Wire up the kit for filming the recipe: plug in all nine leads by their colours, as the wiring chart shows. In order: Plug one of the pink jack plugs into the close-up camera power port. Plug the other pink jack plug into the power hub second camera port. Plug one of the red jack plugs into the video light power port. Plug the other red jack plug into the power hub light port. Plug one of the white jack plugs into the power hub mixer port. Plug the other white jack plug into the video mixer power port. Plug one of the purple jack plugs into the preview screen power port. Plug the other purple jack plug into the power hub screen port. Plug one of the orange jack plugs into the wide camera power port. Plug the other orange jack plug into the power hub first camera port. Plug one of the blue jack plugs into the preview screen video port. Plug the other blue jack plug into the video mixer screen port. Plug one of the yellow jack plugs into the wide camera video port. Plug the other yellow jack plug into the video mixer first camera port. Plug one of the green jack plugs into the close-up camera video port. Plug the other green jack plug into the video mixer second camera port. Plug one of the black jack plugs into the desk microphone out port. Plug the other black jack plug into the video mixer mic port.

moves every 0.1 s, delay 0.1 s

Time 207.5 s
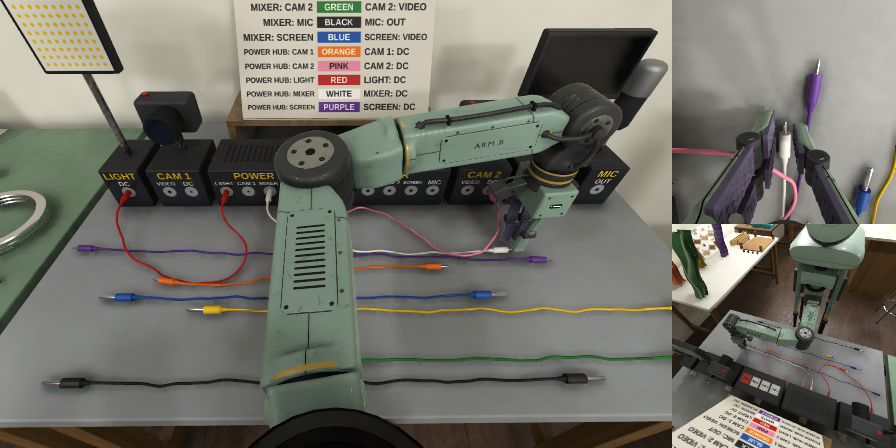C546 R585619350505600500507500400016e494571334 E500546

R490507499e488501499
R486502499e484497498
R484499499
R485500499
R490500500
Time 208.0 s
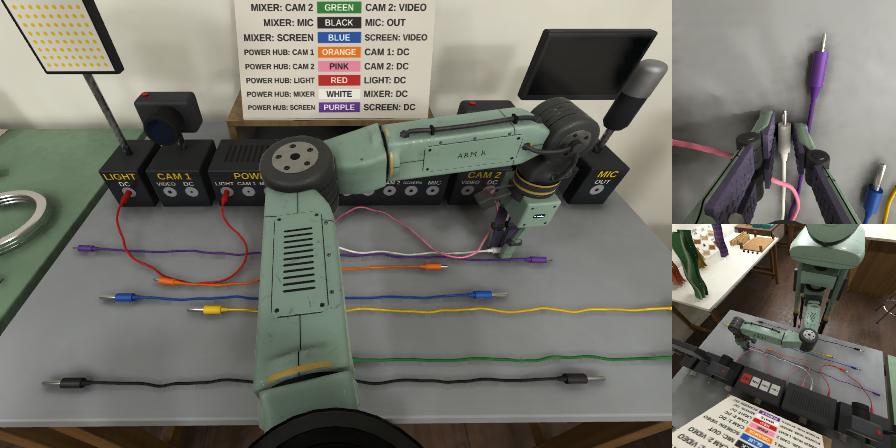C546 R580623349506600501507500400016e488572334 E500546

R496500500
hold
hold
R500500500500499500483
hold
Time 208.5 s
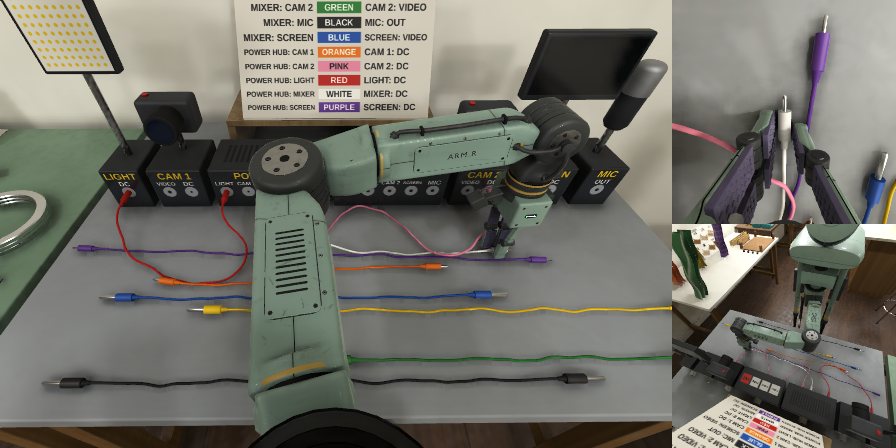C546 R577623349505600500507500400016e485572333 E500546

R500500500500500500500
hold
hold
hold
hold
hold
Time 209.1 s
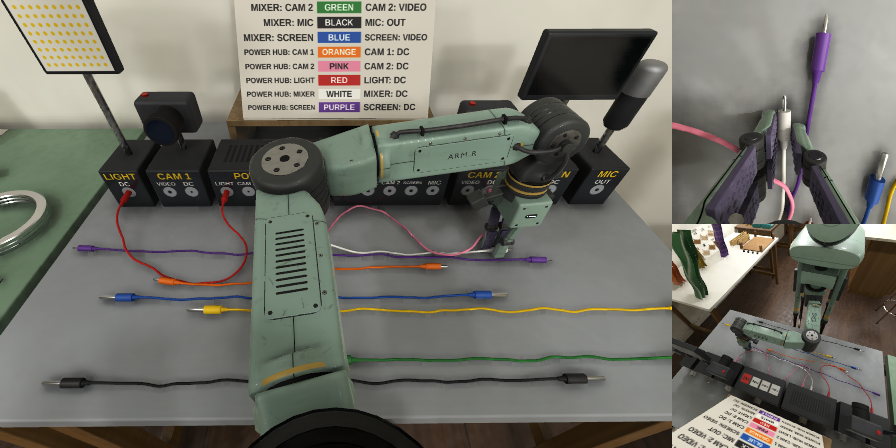C546 R577623349505600500507500400012e485572333 E500546

hold
hold
hold
hold
R500490489
